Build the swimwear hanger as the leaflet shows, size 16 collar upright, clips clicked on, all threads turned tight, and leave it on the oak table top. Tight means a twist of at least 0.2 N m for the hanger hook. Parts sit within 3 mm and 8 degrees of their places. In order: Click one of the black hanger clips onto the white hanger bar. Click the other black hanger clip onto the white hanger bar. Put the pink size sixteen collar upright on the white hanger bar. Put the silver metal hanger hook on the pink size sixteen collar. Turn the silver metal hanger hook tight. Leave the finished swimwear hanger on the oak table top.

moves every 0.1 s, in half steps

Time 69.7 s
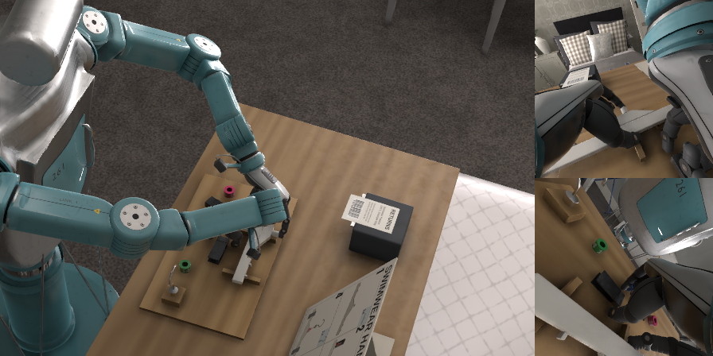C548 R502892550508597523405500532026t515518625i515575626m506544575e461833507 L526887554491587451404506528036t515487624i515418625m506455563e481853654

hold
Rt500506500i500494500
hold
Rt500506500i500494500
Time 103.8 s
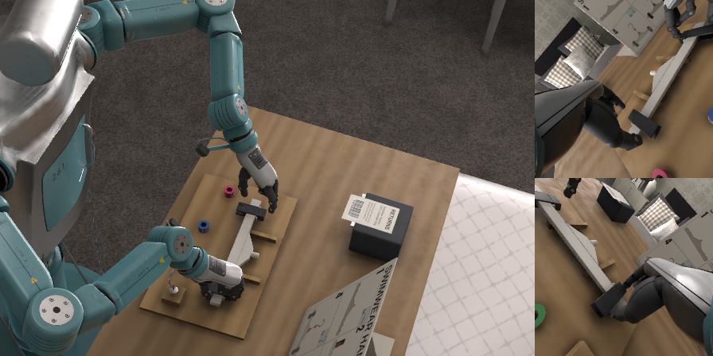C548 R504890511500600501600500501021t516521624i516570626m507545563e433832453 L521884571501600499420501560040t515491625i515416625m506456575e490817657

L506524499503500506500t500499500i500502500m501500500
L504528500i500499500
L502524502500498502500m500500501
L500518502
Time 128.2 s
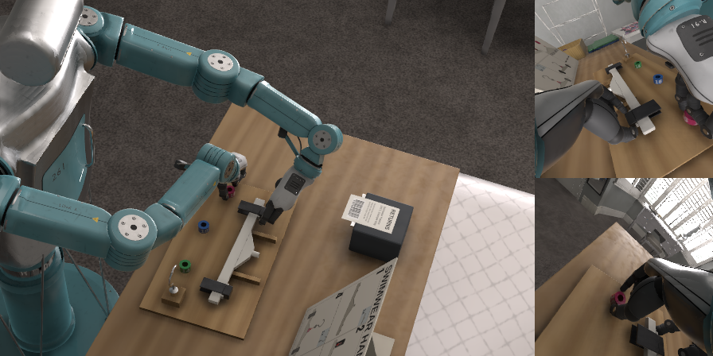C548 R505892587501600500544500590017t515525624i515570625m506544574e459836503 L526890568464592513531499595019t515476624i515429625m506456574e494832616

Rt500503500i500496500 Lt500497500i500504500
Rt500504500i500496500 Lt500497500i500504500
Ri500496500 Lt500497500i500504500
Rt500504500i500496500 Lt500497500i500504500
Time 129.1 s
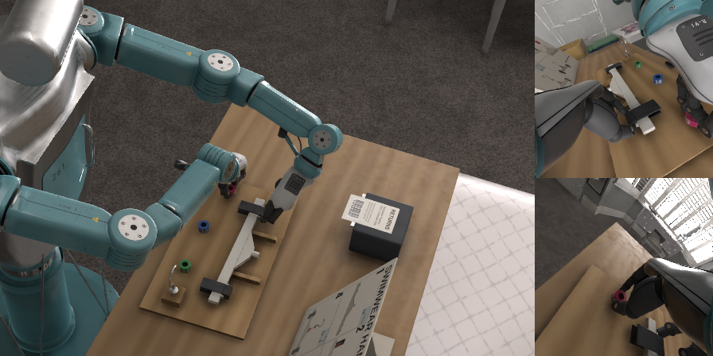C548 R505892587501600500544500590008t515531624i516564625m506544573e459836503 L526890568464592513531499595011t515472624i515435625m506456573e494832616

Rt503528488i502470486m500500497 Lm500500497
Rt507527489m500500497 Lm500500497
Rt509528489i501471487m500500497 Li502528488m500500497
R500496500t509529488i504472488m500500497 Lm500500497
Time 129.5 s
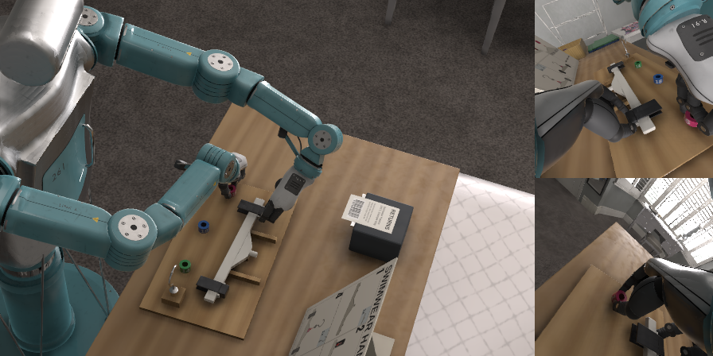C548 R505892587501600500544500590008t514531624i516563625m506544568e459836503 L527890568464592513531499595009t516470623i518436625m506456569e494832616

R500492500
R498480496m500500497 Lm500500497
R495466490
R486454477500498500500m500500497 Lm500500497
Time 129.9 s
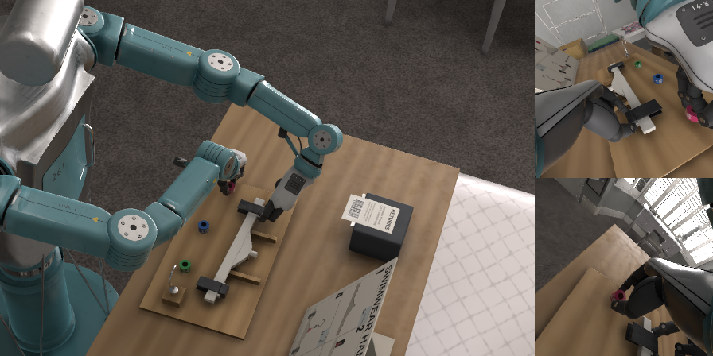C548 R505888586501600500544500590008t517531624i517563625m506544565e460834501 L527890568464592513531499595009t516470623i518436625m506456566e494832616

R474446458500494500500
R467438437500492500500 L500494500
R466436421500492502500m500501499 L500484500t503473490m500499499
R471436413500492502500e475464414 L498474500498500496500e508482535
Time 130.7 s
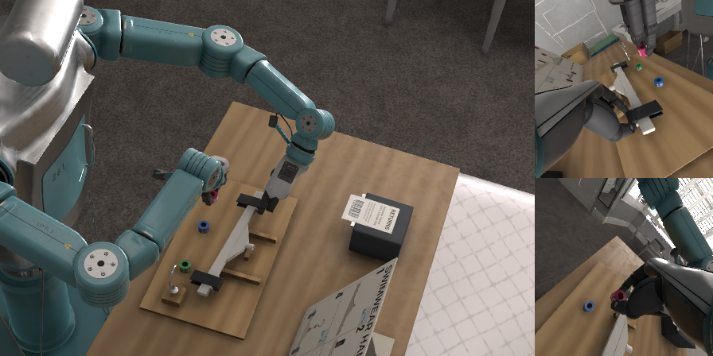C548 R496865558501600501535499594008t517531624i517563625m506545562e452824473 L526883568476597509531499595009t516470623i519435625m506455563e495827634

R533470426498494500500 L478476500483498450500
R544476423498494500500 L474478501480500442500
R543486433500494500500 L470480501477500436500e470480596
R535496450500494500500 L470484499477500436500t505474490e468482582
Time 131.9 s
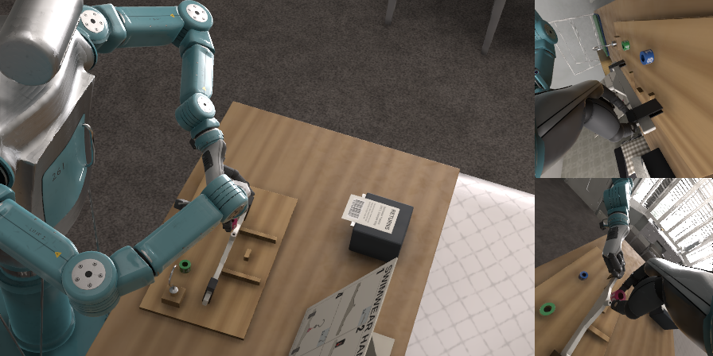C548 R507860537501600501529499596008t517531624i517563625m506545562e449823468 L515876566585547475528500596010t517470624i519436625m506455563e474844672

L494514501496500476500t505473489
L498516498
L500514498
L500510500502500498500
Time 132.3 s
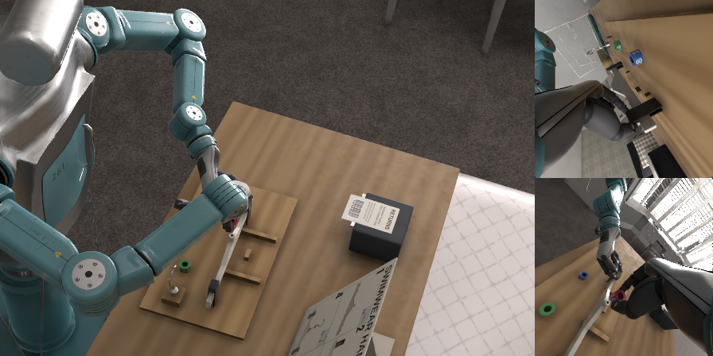C548 R507860537501600501529499596008t517531624i517563625m506545562e449823468 L514879566589538474528500596010t519470624i519436625m506455563e471850672

hold
hold
L502502500
hold
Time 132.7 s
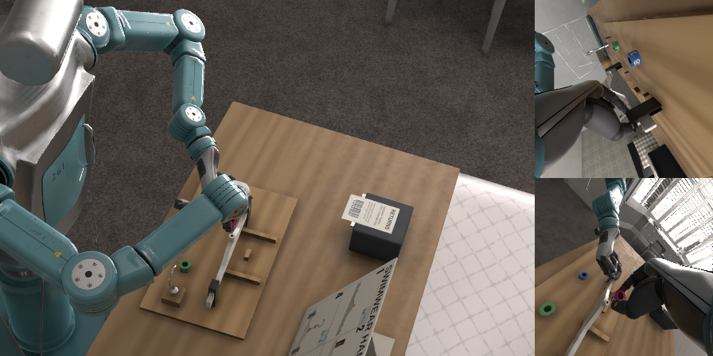C548 R507860537501600501529499596008t517531624i517563625m506545562e449823468 L514879566589537474528499596010t519470624i519436625m506455563e470850672

hold
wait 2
L500504500
L500506500
hold
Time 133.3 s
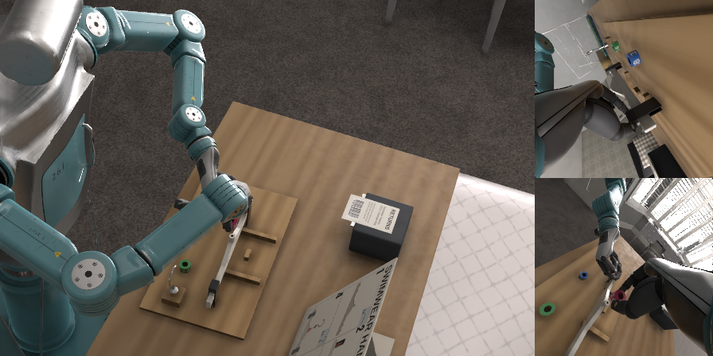C548 R507860537501600500529499596008t517531624i517563625m506545562e449823468 L514879566589537474528499596010t519470624i519436625m506455563e470850672

hold
hold
R502510498510500499500
R501520494520500496500 L502506500
R501528490527498493500
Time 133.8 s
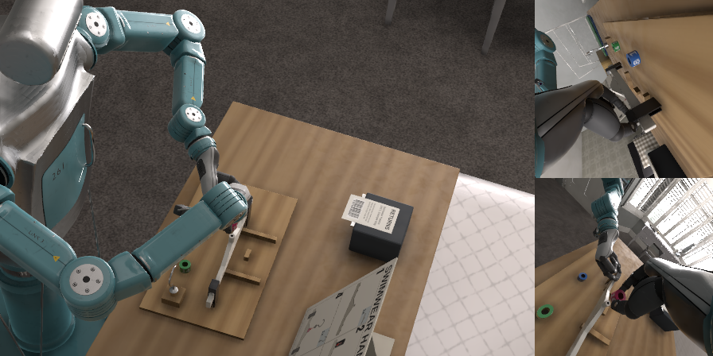C548 R507862537502600507529492596008t517531624i517563625m506545562e447827466 L514879566589537474528499596010t519470624i519436625m506455563e470850672

R501530490533498491500
R501532490533500491500e468554479
R501532492529500493500e470546485
R502526496518498496500
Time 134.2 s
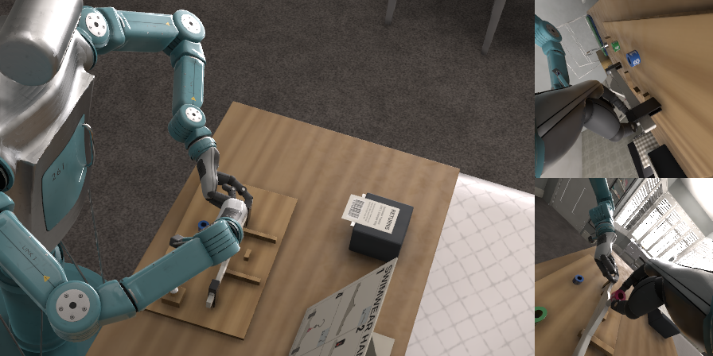C548 R508868536508596527527472592008t517531624i517563625m506545562e440837462 L514879566589537474528499596010t518470624i519436625m506455563e470850672

R502520498
R502512502
R502508504
R503508506
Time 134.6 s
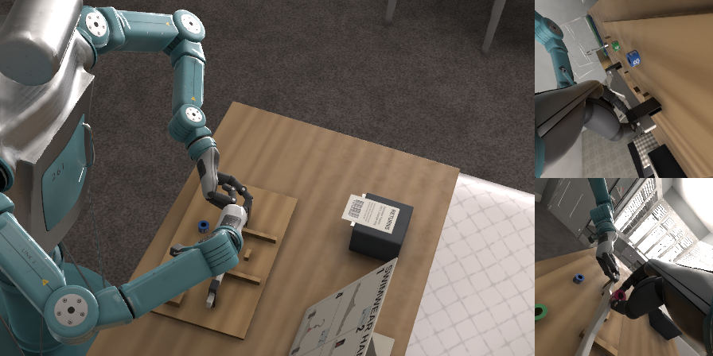C548 R508871536508594532526467591008t517531624i517563625m506545562e440840462 L514879566589537474528499596010t519470624i519436625m506455563e470850672

R503508510496500502500
R501506510484500506500
R501504510475500507500 L500508500
R503504512469498509500
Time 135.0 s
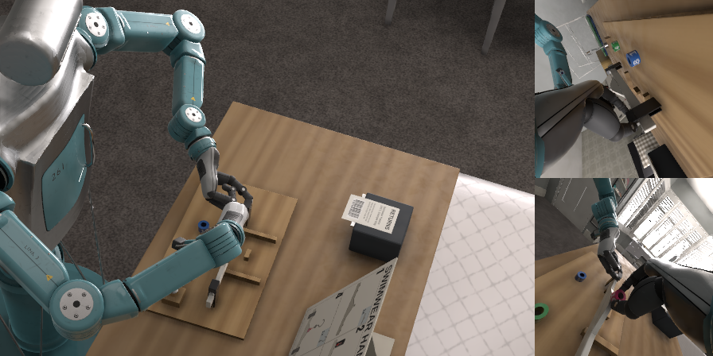C548 R508872537506597523527476593008t517531624i517563625m506545562e442837464 L514879566589537475528499596010t518470624i518436625m506455563e470851672

R503504510467498509500 L502506500
R503506508471500507500
R503508506479500506500
R500510502488500503500
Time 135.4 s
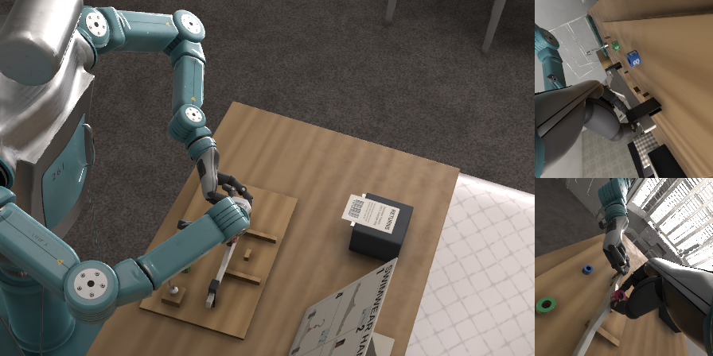C548 R508873538501600505527495596008t517531624i517563625m506545562e448830469 L514879566589537474528499596010t518470624i518436625m506455563e470851672

R500510500
R500506498498500500500
hold
R502502500
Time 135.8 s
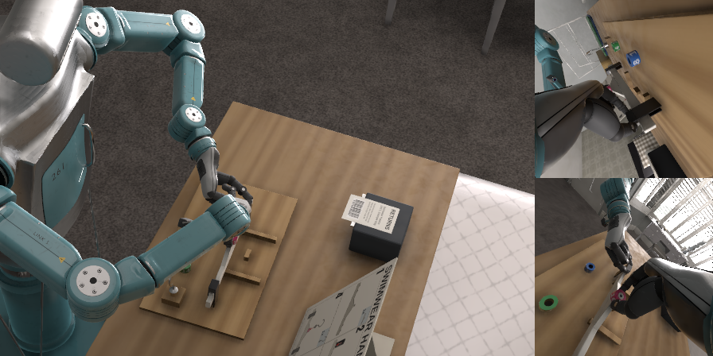C548 R508874538500600501527499596008t517531624i517563625m506545562e449830470 L514879566589537474528499596010t518470624i518436625m506455563e470850672

hold
hold
Rt502522492i502478492
Rt500508498i500492498
Rt500499500i501500500
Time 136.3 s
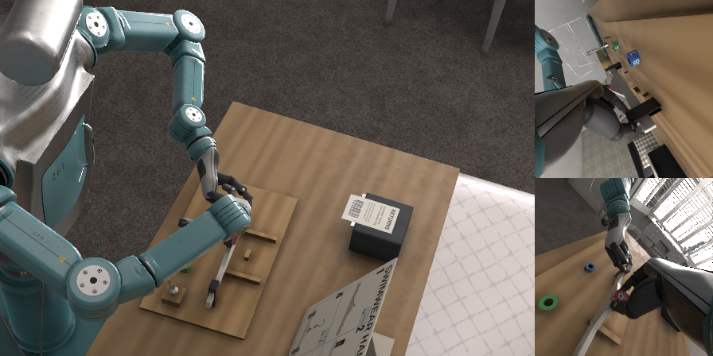C548 R508874538500600501527499596009t517531624i515564625m506545562e449830470 L514879566589537474528499596010t518470624i518436625m506455563e470850672

Rt500499500i501501500
Rt500498500i501501500
Rt500498500i500502500
R500496500t500493500i501505500m500500502
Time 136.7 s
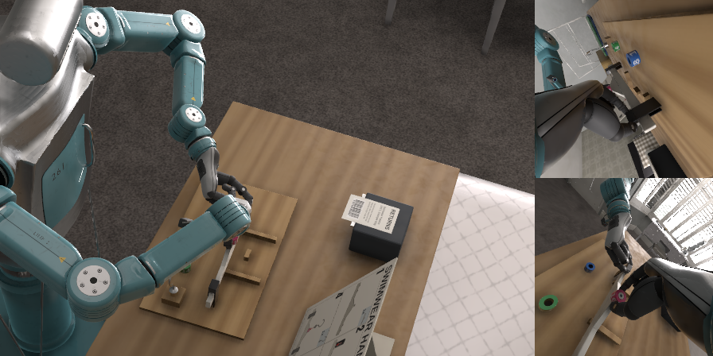C548 R508874538500600501527499596013t517527624i517567625m506545562e449830470 L514879566589537474528499596010t518470624i518436625m506455563e470850672

R500488498t499488500i500512500m500499506
R495474494500502500500t499485500i499516500m500498507
R487464487500508500500t498488500m500499507
R467458471500516500500t499493500i499506500m500500506e469472453
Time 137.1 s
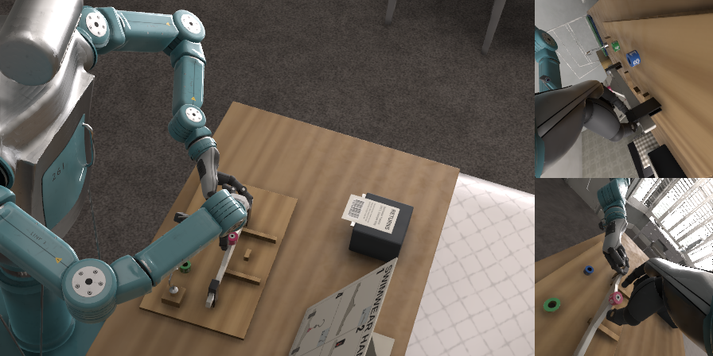C548 R506869536500600501530499595036t516512624i516583626m506543571e448828468 L514879566589537474528499596010t518470624i518436625m506455563e470850672

R447462451500526500500e446470429
R425474433500536500500i499500500
R414488424500542502500m500500501
R412500425500542502500
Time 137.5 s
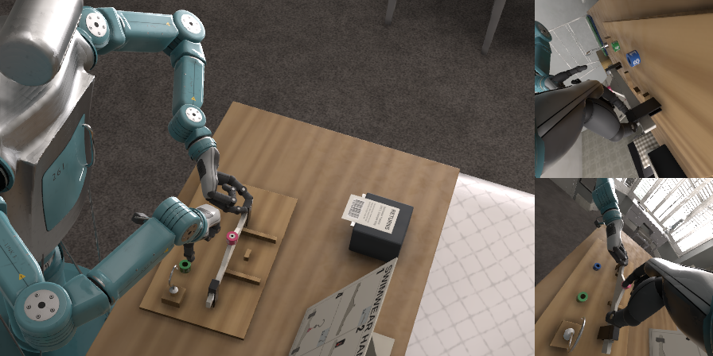C548 R490864522500600501555499584038t515510624i515583626m506543574e432823451 L514879566589537474528499596010t518470624i518436625m506455563e470851672

R421508432498538502500
R441512452498528502500
R465510469500518502500
R484506486
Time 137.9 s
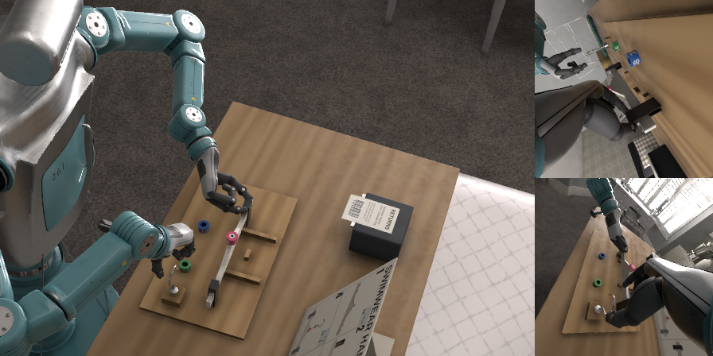C548 R479866513500600501569499572038t515510624i515583626m506543574e415823441 L514879566589537474528499596010t518470624i518436625m506455563e470851672

hold
hold
hold
Rt500499500i500501500m500500501
Rt500495501i502507501m499501512
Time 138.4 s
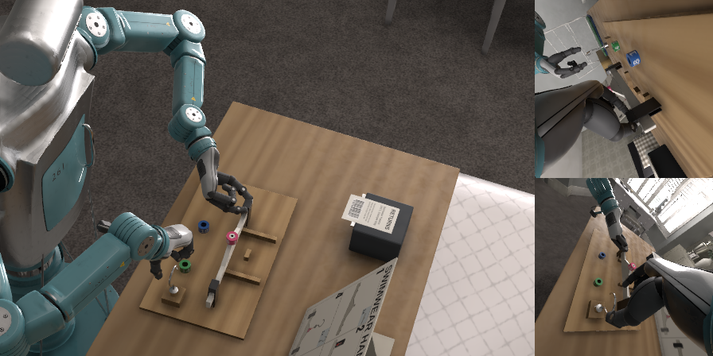C548 R479866512500600501569500572039t515510624i515584626m506543575e414823441 L514879566589537474528499596010t518470624i518436625m506455563e470851672

Rt500487501i505513501m499510532
Rt500482499i506519499m499538546
Rt500484498i506512499m501559536
Rt500490498i504508498m501544518
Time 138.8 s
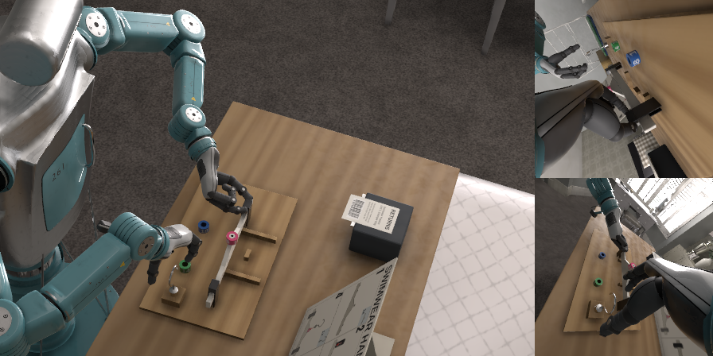C548 R479866512500600500569500572091t515490624i522603625m505589626e415823441 L514879566589537474528499596010t518470624i518436625m506455563e470851672

Rm501525501
Ri501503499m501511499
hold
R500502500t500505501i501495500m500493500
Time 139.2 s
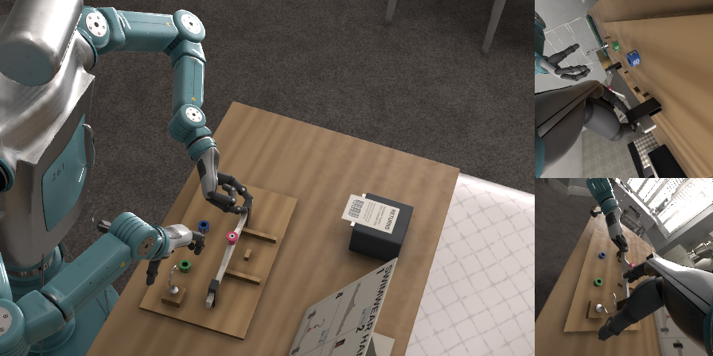C548 R479866512500600500569500572096t515488623i523605625m507605625e415823441 L514879566589537474528499596010t518470624i518436625m506455563e470851672

R502506500t500510501i500488501m500488500
R502512500498502500500t500513501i500489500m500488500
R502518500t500513500i500494499m500488500
R500524500t500512500i500493499m500488500
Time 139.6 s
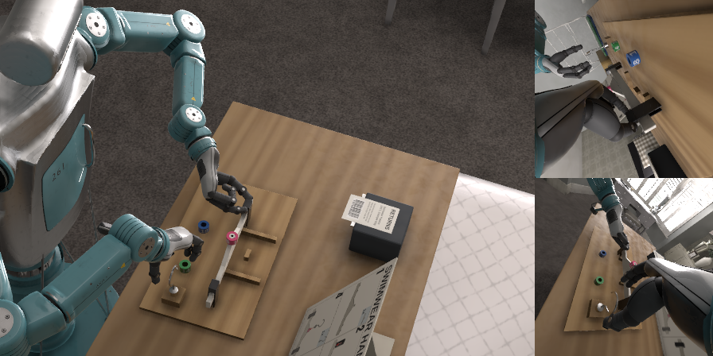C548 R479868512500600500570500572071t515504624i524591626m506588625e415824441 L514879566589537474528499596010t518470624i518436625m506455563e470851672

R502530498t500505500i500490500m500495500
R502534498t500505500i500496500m500496500
R502534500t500504500i500496500
R500534500t500506500i500499500m500496500e498508500
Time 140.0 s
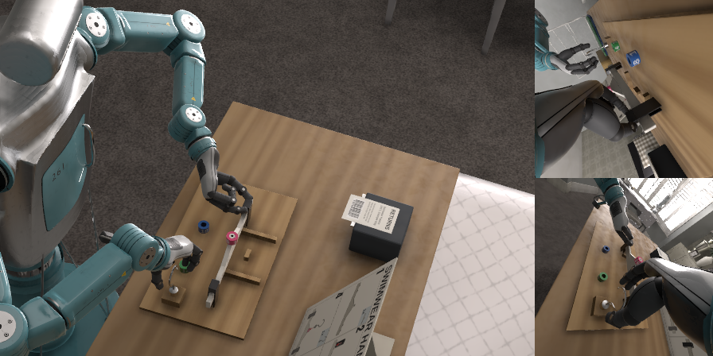C548 R479875512500600500570500572058t516510624i523584626m506583625e414827442 L514879566589537474528499596010t518470624i518436625m506455563e470851672

R500534500t500501500m500499500e498506500
R502532500t500505500i500498500m500498500
R500534500t500499500i500499500m500501500
R500530500
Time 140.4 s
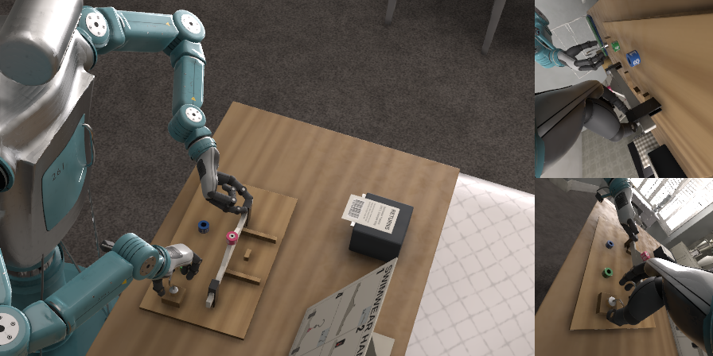C548 R479882512500600500570500572054t516513624i523582626m506581625e414829442 L514879566589537474528499596010t518470624i518436625m506455563e470850672

R500526500
R502522500
R502520500
R500514500
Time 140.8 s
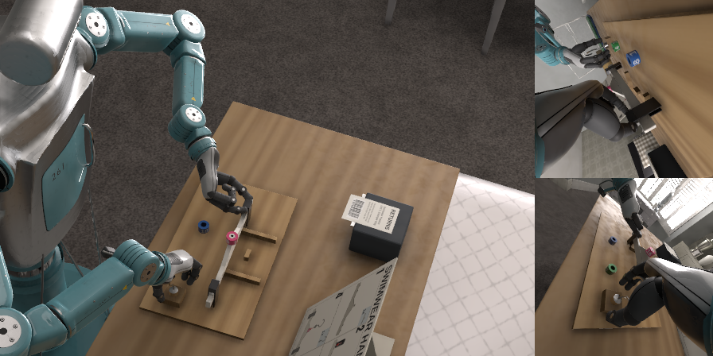C548 R479886512500600500570500572056t515511624i523582626m506582625e414831442 L514879566589537474528499596010t518470624i518436625m506455563e470850672

R500508500
R502504500
hold
hold
hold
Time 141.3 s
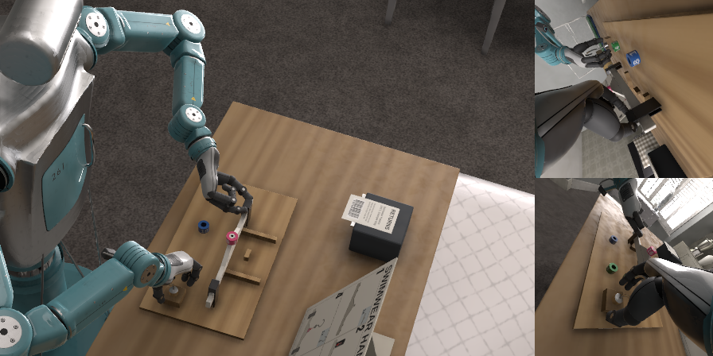C548 R479887512500600500570500572056t515511624i523582626m506582625e414831442 L514879566589537474528499596010t518470624i518436625m506455563e470850672

R500500500500502498500t500505500i500496500m500495500
hold
R500502500500500500500t500505500i500495500m500495500
Rt500504500i500495500m500495500
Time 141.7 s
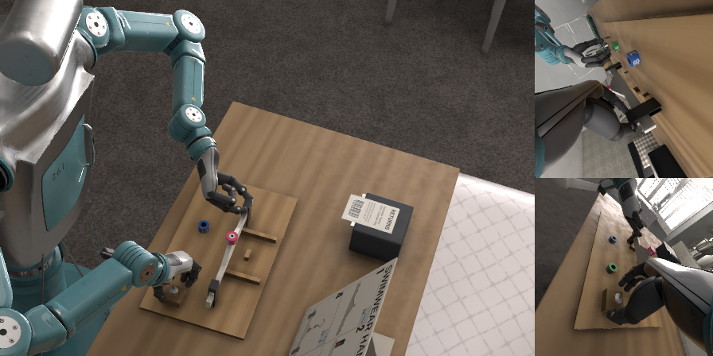C548 R479887512501600499570500571047t516516624i523578626m506577625e414831442 L514879566589537474528499596010t518470624i518436625m506455563e470850672

Rt500504500i500495500m500495500
Rt500504500i500494500m500495500
Rt500504500i500494500m500495500
Rt499504500i500494500m500495500
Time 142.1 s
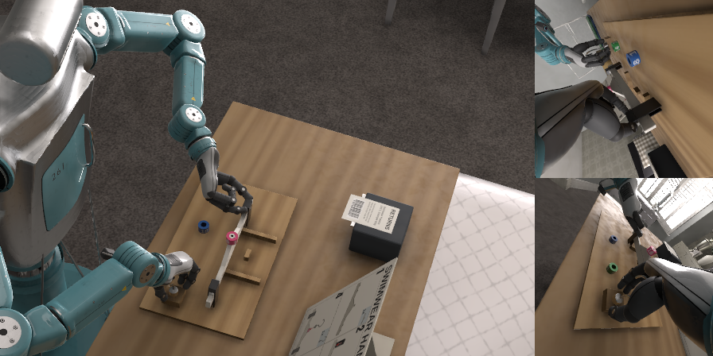C548 R479888512500600499570500571037t516520624i523572626m506572625e414832442 L514879566589537474528499596010t518470624i518436625m506455563e470850672

Rt499504500i500494500m500495500
Rt500504500i500494500m500495500
Rt500505500i500494500m500495500
Rt500505500i500494500m500495500 Lt505473490
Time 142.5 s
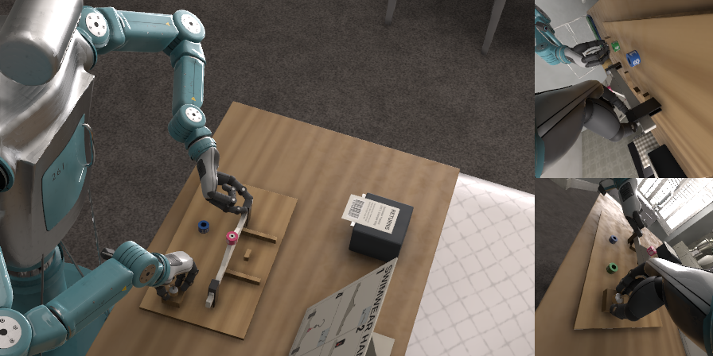C548 R479888512500600499570500571024t515525625i523564626m506565625e414832442 L514879566589537474528499596010t518470624i518436625m506455563e470850672

Rt500505500i500494500m500495500
Rt500505500i500494500m500495500
Rt500505500i500493500m500495500
Rt500501500i500498499m500495500
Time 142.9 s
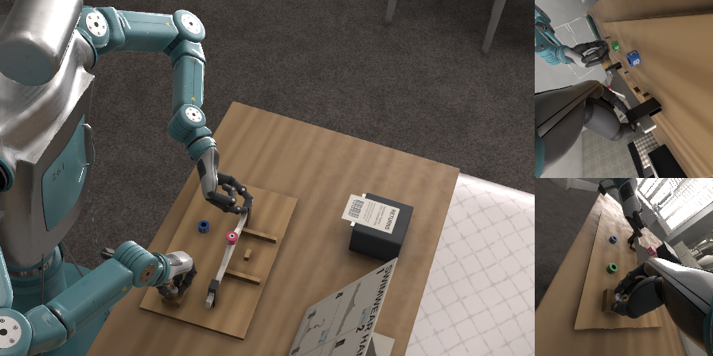C548 R479888512500600500570500571013t515530625i524558627m506558626e414831442 L514879566589537474528499596010t519470624i518436625m506455563e470850672

Rm500495500
Rt500507498i499494498m500498499
Rt501514496i499491498m500497497
Rt501516496i499491498m500496497
